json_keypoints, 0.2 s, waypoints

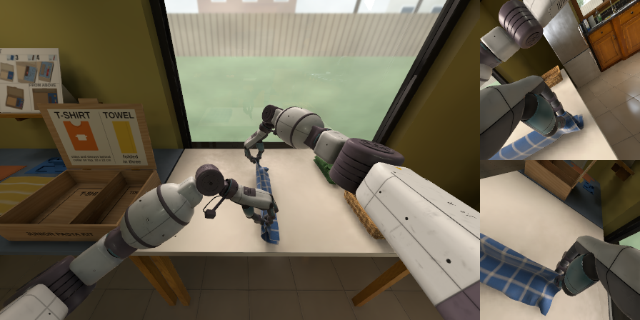R 948 -87 85, -1 -21 -98, 7 98 -21, 0, tips 22 51 151, 30 68 154, 6 64 152. L 572 -86 85, -1 -31 -95, -1 95 -31, 0, tips 21 -49 151, 28 -68 154, 6 -66 152. Base. Head 0 35. Camera 232 0 582, 82 0 -57, 0 -100 0
{"right": {"points": [948.9, -62.5, 202.8, 947.4, -96.9, 87.4, 948.8, -77.4, 83.3], "thumb": [22.2, 50.8, 151.2], "index": [30.2, 68.4, 154.0], "middle": [6.4, 64.4, 152.3]}, "left": {"points": [572.2, -49.4, 199.7, 571.4, -76.6, 82.4, 571.7, -95.6, 88.5], "thumb": [20.9, -49.1, 151.4], "index": [28.5, -67.9, 154.0], "middle": [6.2, -66.1, 152.4]}, "base": [0.0, 0.0, 0.000], "head": [0.000, 0.609]}

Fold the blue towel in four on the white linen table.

{"right": {"points": [948.9, -40.9, 184.2, 947.4, -78.3, 69.8, 948.8, -58.9, 65.1], "thumb": [24.5, 70.2, 143.1], "index": [29.2, 52.8, 147.7], "middle": [6.0, 60.7, 150.3]}, "left": {"points": [572.2, -27.0, 179.6, 571.4, -58.3, 63.3, 571.7, -77.1, 70.1], "thumb": [24.1, -69.5, 143.4], "index": [28.7, -52.0, 147.1], "middle": [6.7, -62.4, 150.5]}}
